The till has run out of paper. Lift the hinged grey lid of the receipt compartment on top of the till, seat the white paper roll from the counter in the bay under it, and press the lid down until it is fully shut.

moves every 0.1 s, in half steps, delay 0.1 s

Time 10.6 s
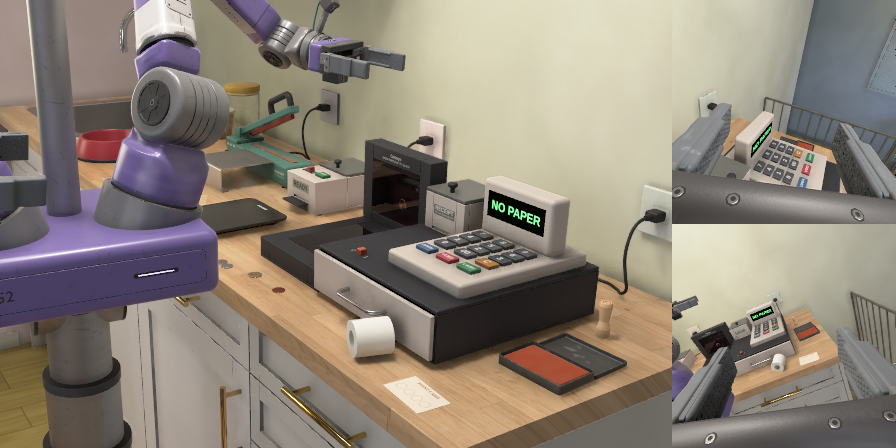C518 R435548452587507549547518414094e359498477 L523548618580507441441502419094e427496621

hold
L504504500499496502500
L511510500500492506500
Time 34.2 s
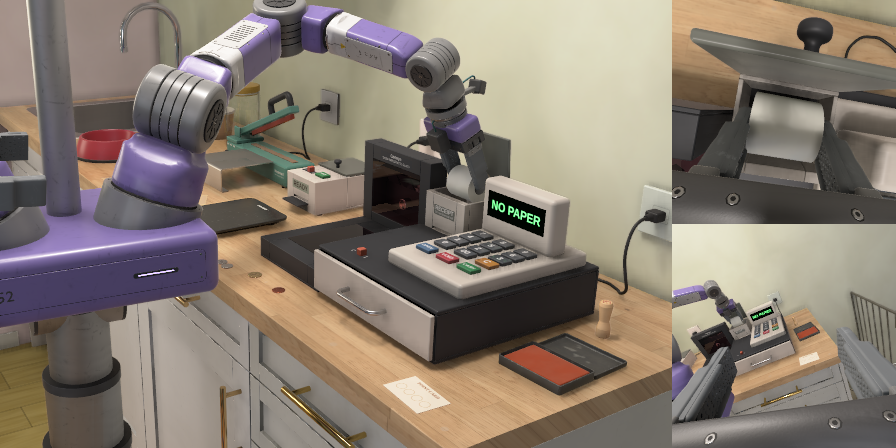C518 R435548452587507549547518414094e359498477 L562600624534591524558500418058e476535643

L500546500
L501534498
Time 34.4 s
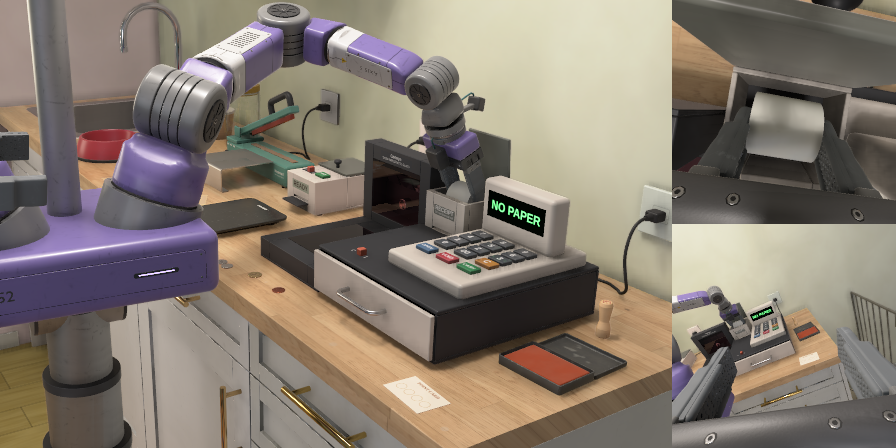C518 R435548452587507549547518414094e359498477 L562607624534591524558500418058e477539644

L500526500500500500510
L499514502500500500505
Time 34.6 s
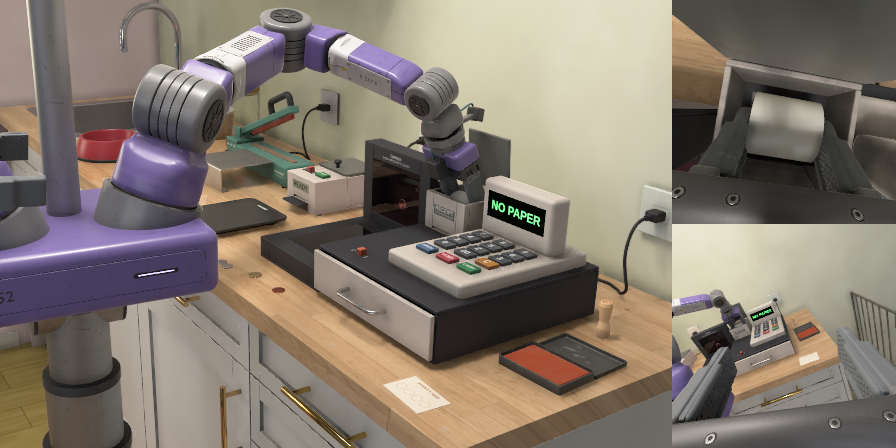C518 R434548452587507549547518414094e359498477 L562611623534591524558500418058e478541644

hold
L500502500
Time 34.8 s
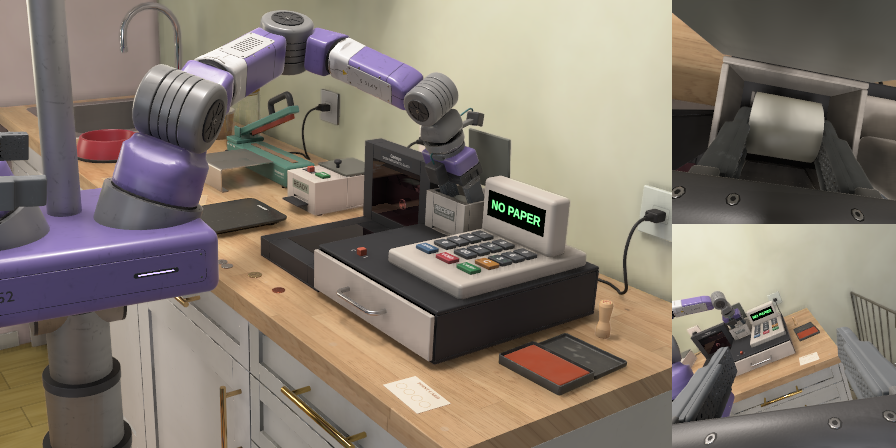C518 R434548452587507549547518414094e359498477 L562613624534591524558500418063e478542644

hold
hold
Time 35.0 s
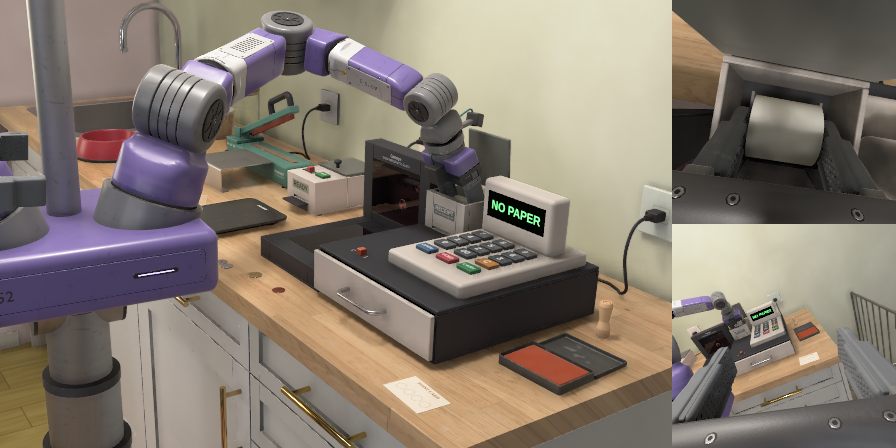C518 R434548452587507549547518414094e359498477 L562613624534591524558500418063e478542644

hold
hold
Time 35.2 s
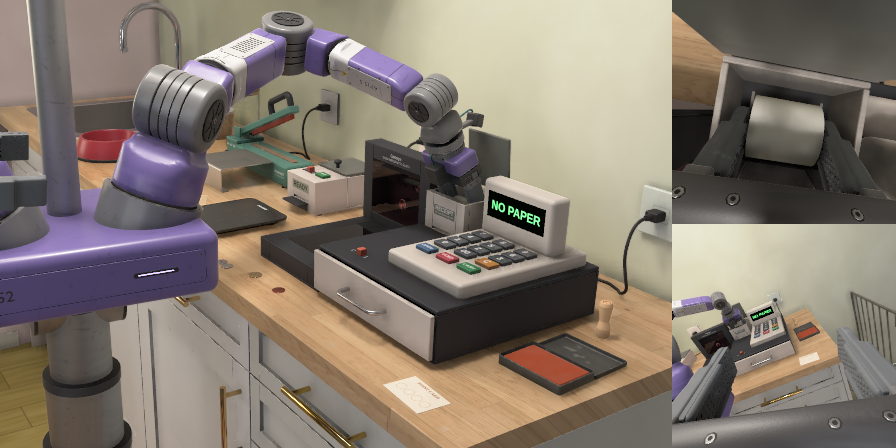C518 R435548452587507549547518414094e359498477 L562613624534591524558500418063e478542644

L500472500
L500442500
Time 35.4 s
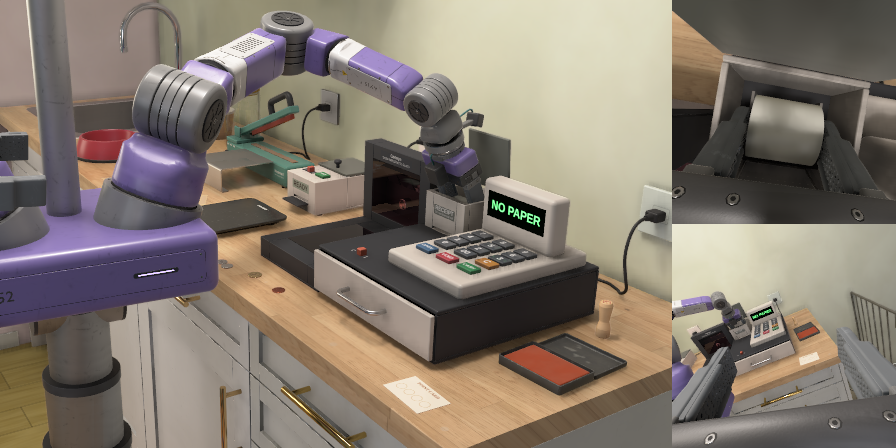C518 R435548452587507549547518414094e359498477 L562613624534591524558500418063e478542644

L500420500501500498500
L502410501503500497500e486456492
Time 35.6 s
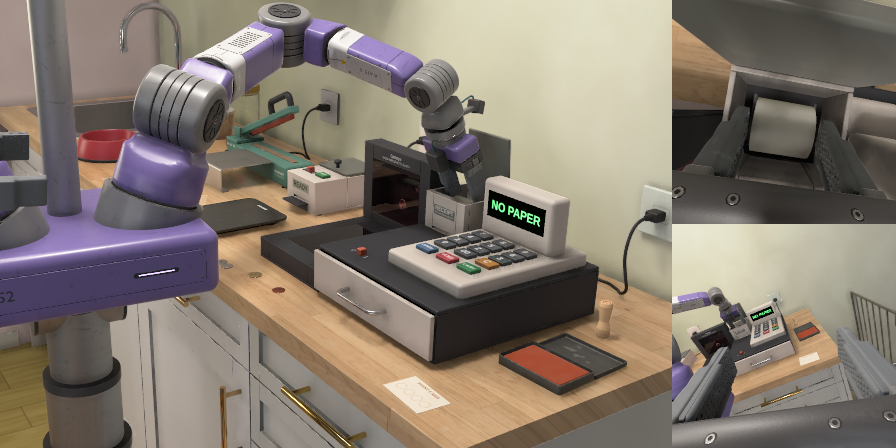C518 R435548452587507549547518414094e359498477 L562605624535591524558500418063e477538644

L505400504505500493500e482454491
L509396505506500490500e481452488
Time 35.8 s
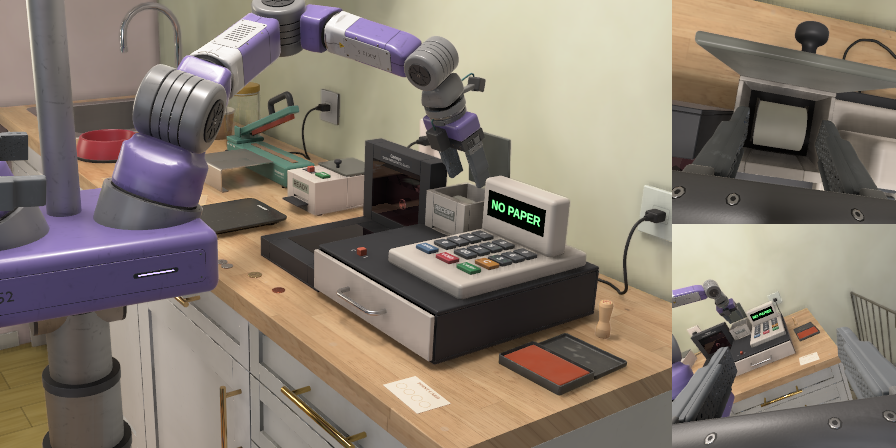C518 R434548452587507549547518414094e359498477 L562595624536590526558500418063e475533643

L512402509509500488500e485458488
L515418510508500490500
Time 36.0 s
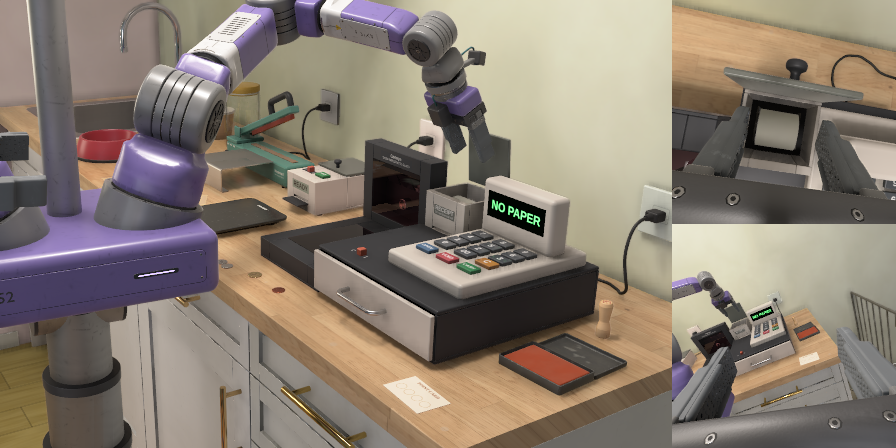C518 R435548452587507549547518414094e359498477 L563583625540587528558500418063e473528642

L529442518505500491500
L540466529505500491500
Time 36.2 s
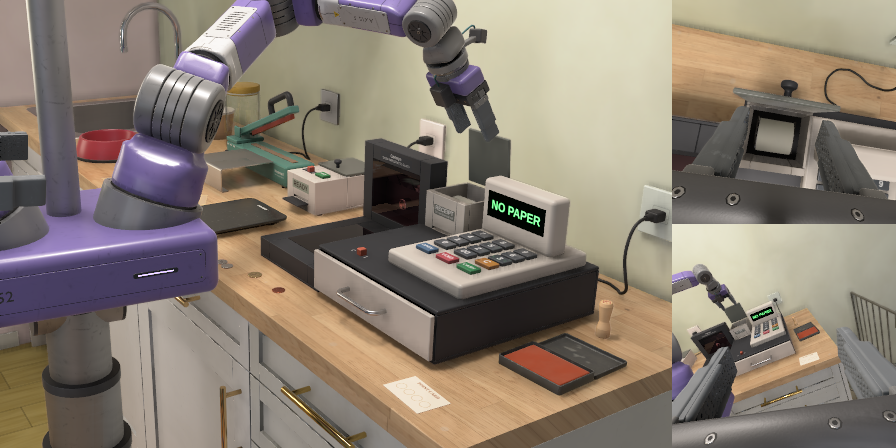C518 R434548452587507549547518414094e359498477 L565575626543585530558500418063e472524640

L543490532505500493500
L542506529504500495500
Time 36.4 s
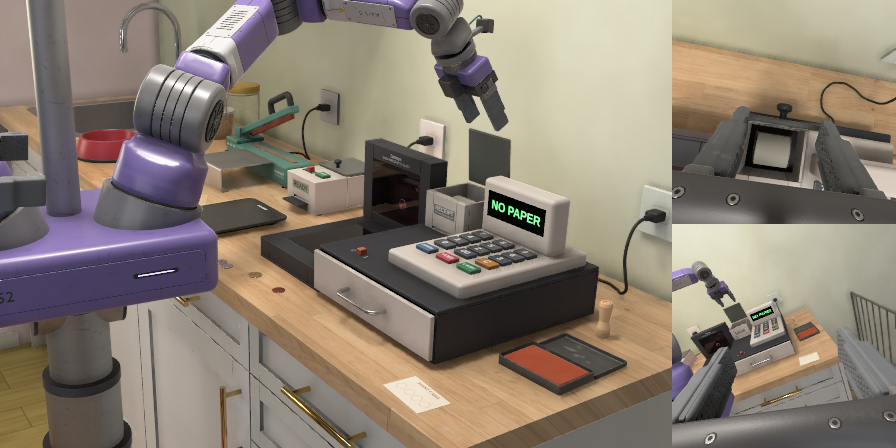C518 R435548452587507549547518414094e359498477 L570572629545583532558500418063e473523639

L532524521
L517536511
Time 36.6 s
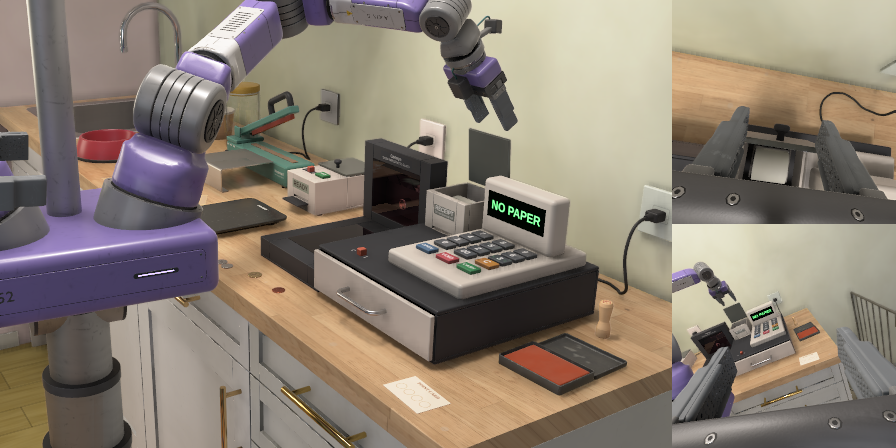C518 R434548452587507549547518414094e359498477 L574574632546582533558500418063e476525639

L496530499
L478518485
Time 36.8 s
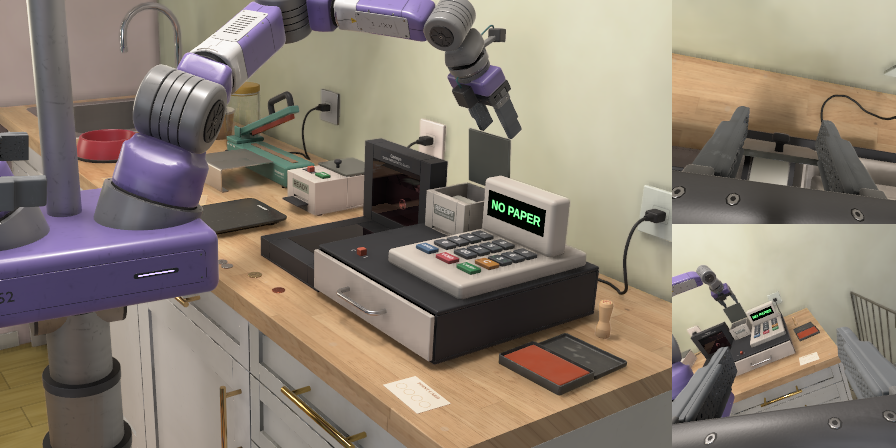C518 R435548452587507549547518414094e359498477 L575578633546582533558500418063e478527639

L458514471e474498511
L442522460e467496513
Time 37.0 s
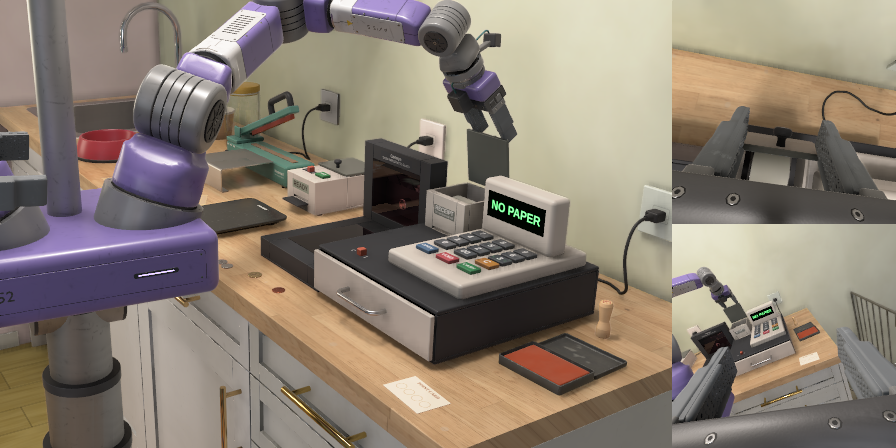C518 R435548452587507549547518414094e359498477 L572579631547582533558500418063e476527640

L439534459e470498512
L442546460e477504510
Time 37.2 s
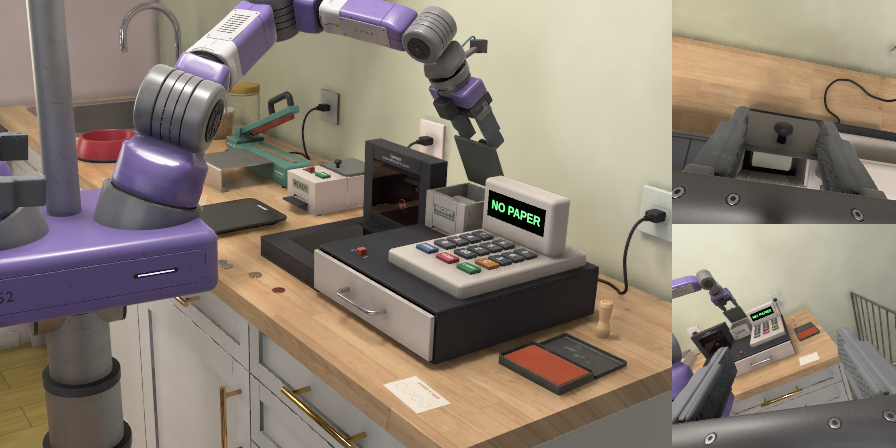C518 R434548452587507549547518414094e359498477 L566582626547582533557500418063e473526641

L451558466500500500500e487514510
L461564474e496520509
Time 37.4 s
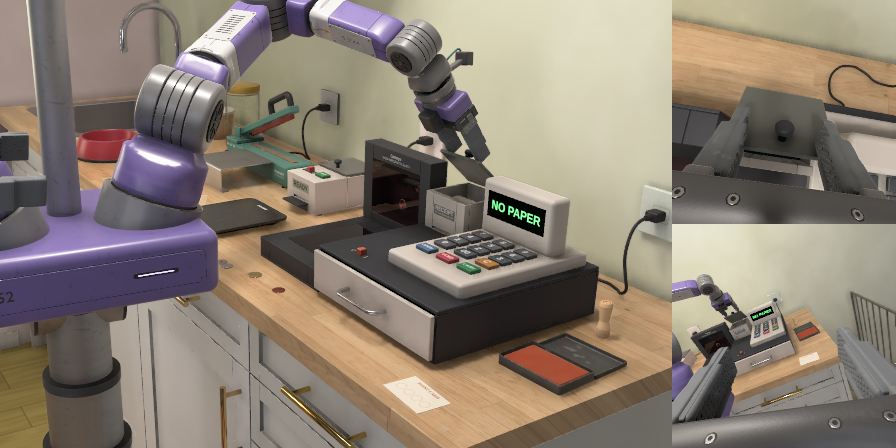C518 R434549452587507549547518414094e359498477 L560587622547582533558500418063e470527642

L477556482e503522508
L487548490
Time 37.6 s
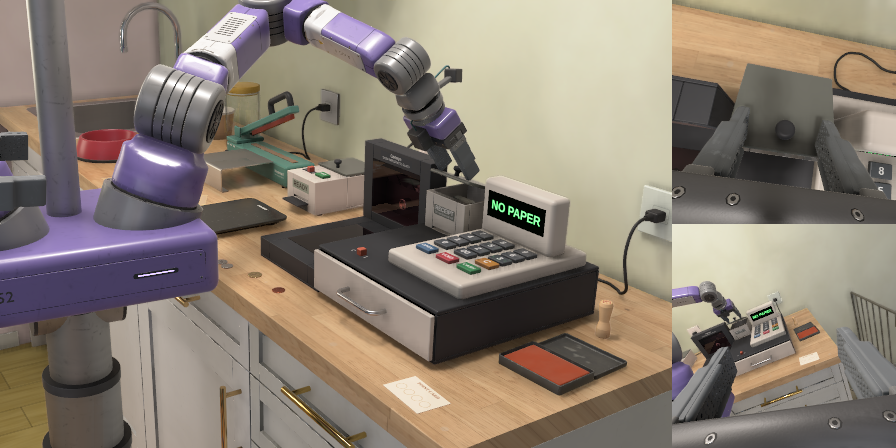C518 R434548452587507549547518414094e359498477 L556594619547582533558500418063e470529643

L495538496
L499530497
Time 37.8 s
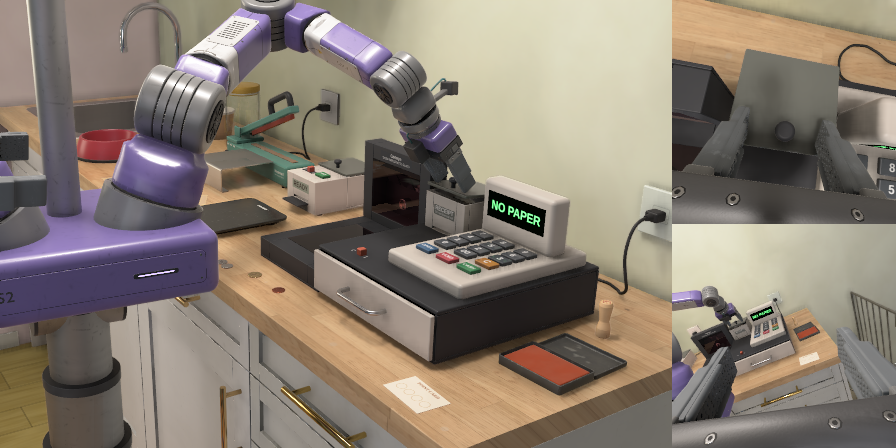C518 R435548452587507549547518414094e359498477 L555599619547582533558500418063e470531644

L500526500
L500532500
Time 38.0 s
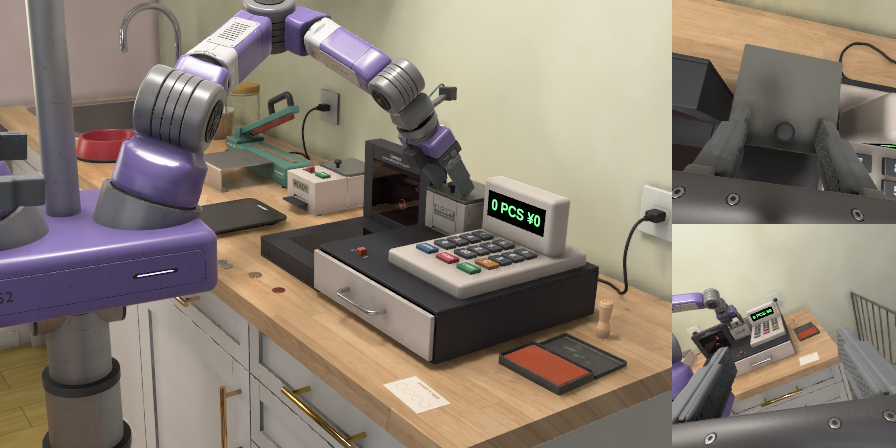C518 R434548452587507549547518414094e359498477 L555600619548581534558500418063e471532644

L500536500
hold
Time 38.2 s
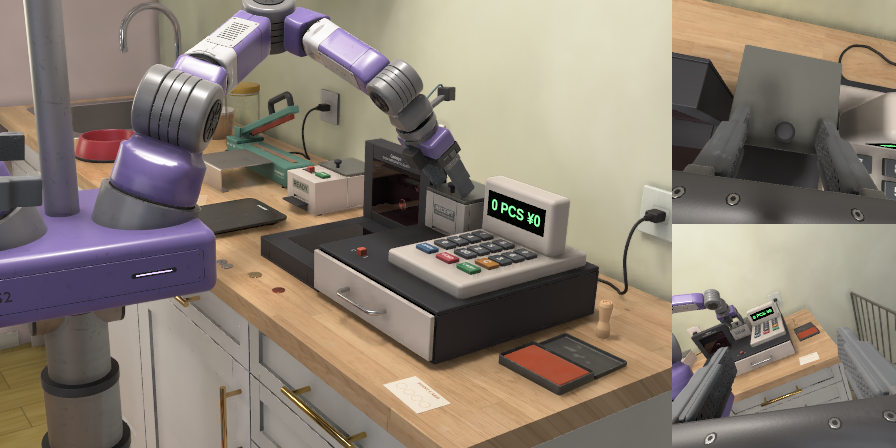C518 R434548452587507549547518414094e359498477 L555600619549580535558500418063e471533644

hold
L500512500
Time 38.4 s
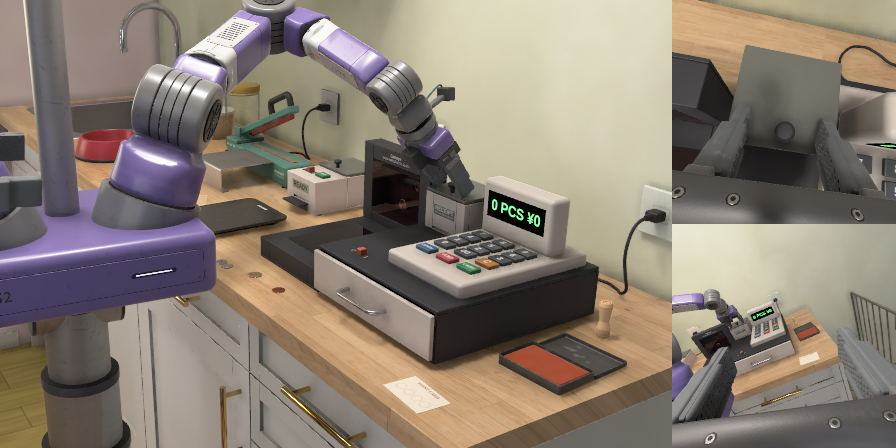C518 R434549452587507549547518414094e359498477 L555600619549580535558500418063e471533644

L498488499
L495456496
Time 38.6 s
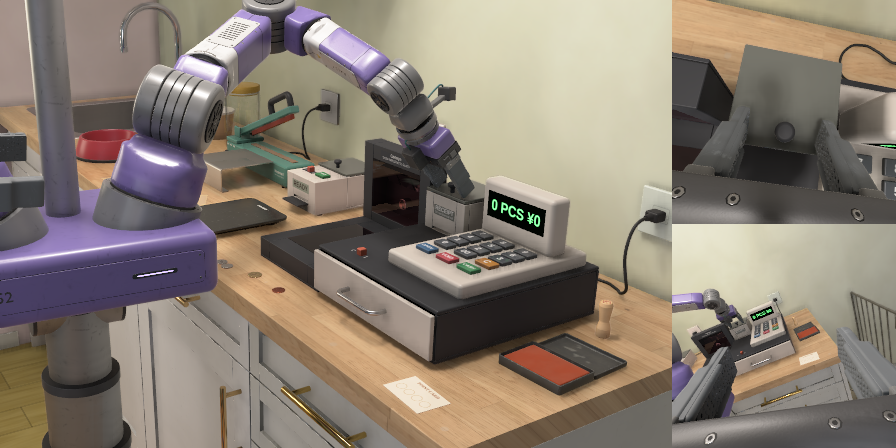C518 R434549452587507549547518414094e359498477 L555600619548581534558500418063e471532644

L488426491499500502531e481464493
L472420483e475462492
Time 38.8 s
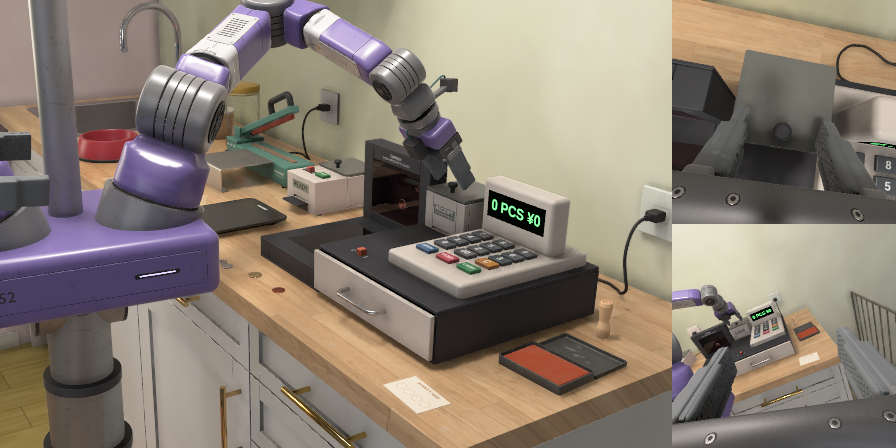C518 R435548452587507549547518414094e359498477 L554594618547582533557500418063e469529643

L465426475e469462492
L462434472e469464490
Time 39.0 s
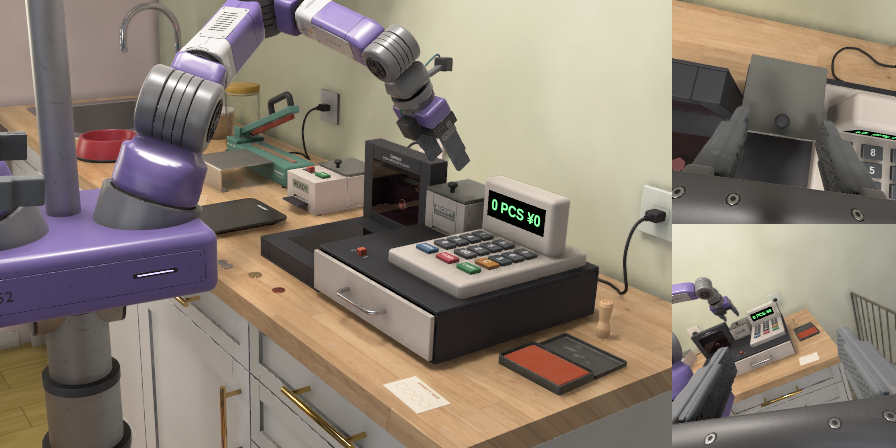C518 R434548452587507549547518414094e359498477 L551585616547582533558500418067e467525643

L462442472e473470492
L470456478e481480495
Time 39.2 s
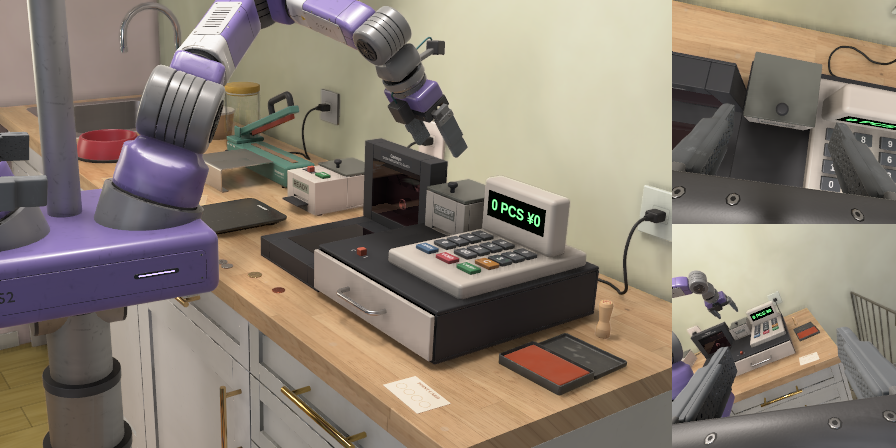C518 R435548452587507549547518414094e359498477 L547579613547582533557500418094e463521642

L480474486
L491490495
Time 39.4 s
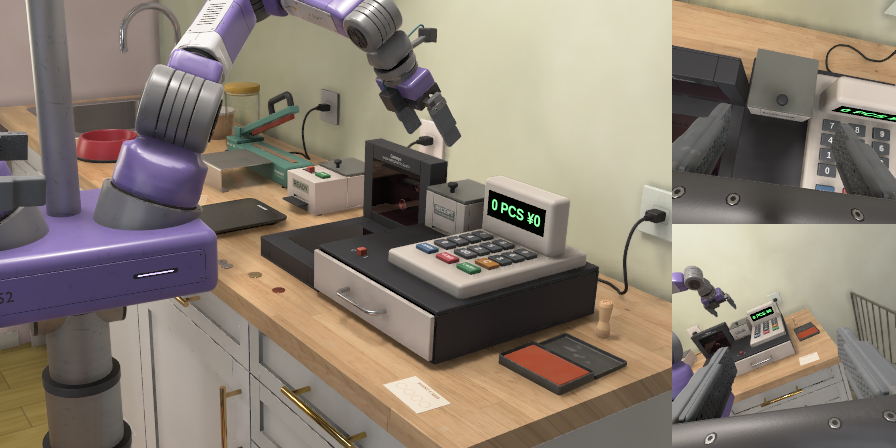C518 R434548452587507549547518414094e359498477 L543574611547582533557500418094e461519641

hold
hold
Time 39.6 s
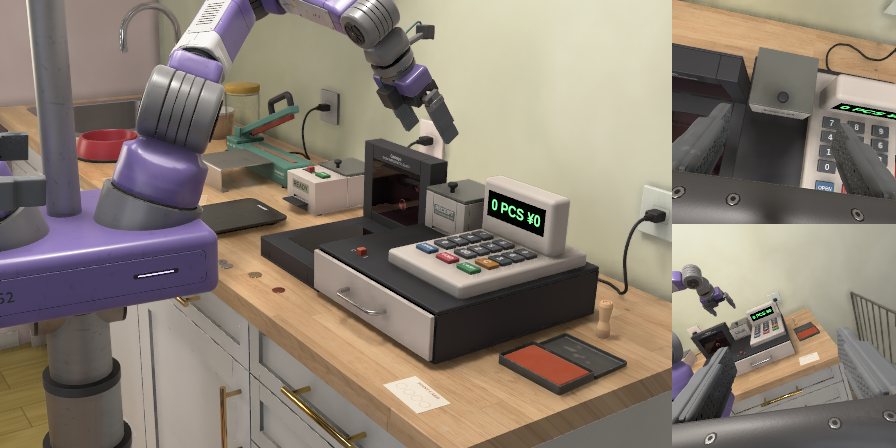C518 R435548452587507549547518414094e359498477 L543573610547582533558500418094e460518641

hold
hold
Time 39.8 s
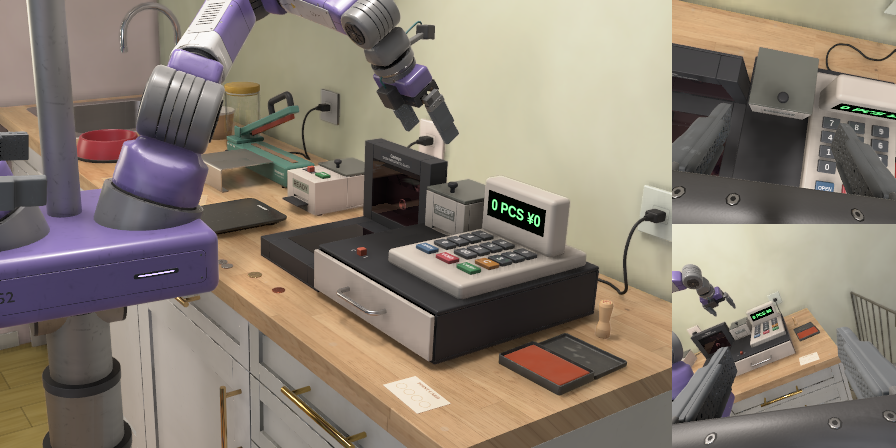C518 R435548452587507549547518414094e359498477 L543573610547582533558500418094e460518641

hold
hold
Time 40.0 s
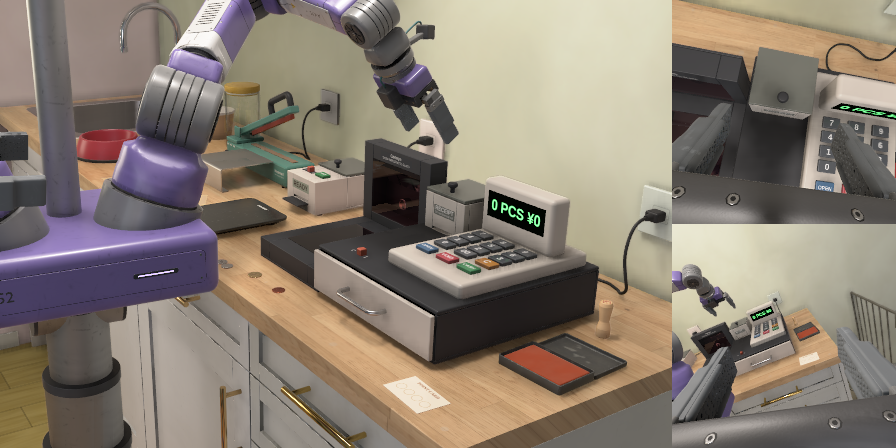C518 R434548452587507549547518414094e359498477 L543573610547582533558500418094e460518641

hold
hold
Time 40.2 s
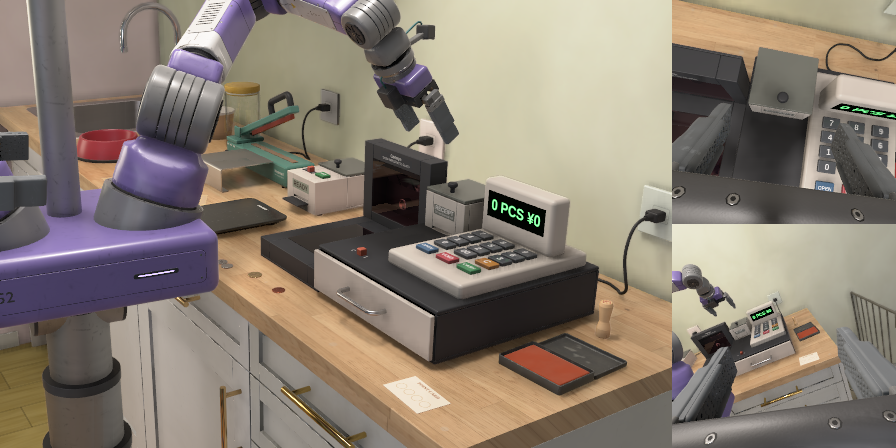C518 R435548452587507549547518414094e359498477 L543574610547582533558500418094e460518641

hold
hold
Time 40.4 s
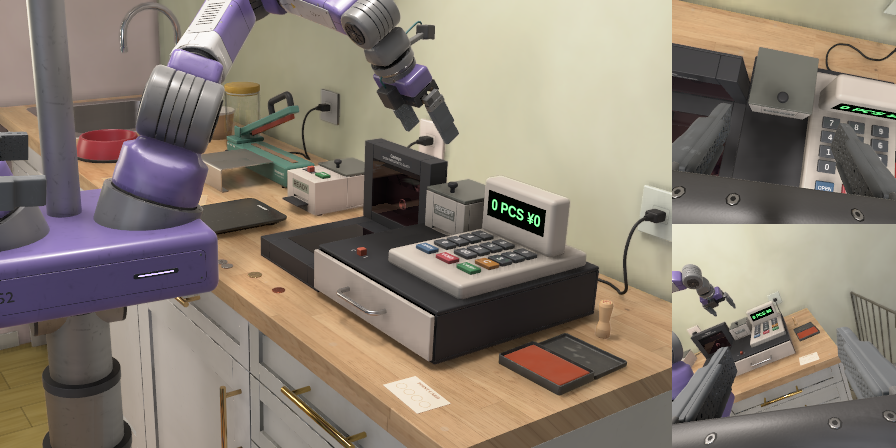C518 R434548452587507549547518414094e359498477 L543573610547582533558500418094e460518641

hold
hold
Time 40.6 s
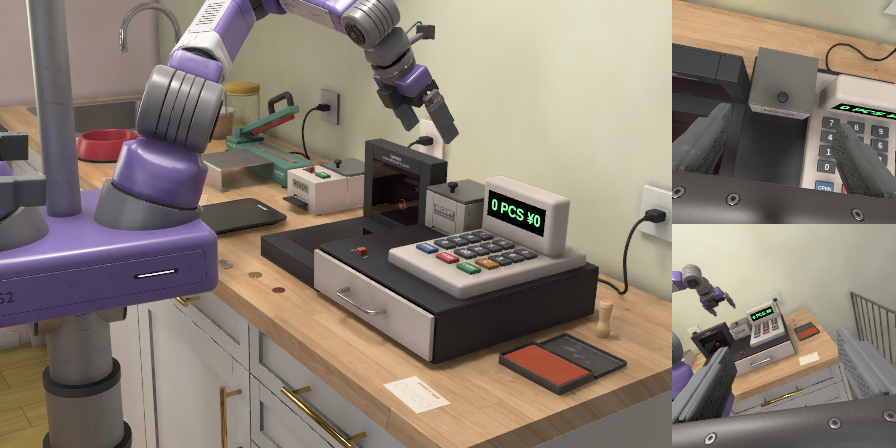C518 R434548452587507549547518414094e359498477 L543573610547582533558500418094e460518641

done
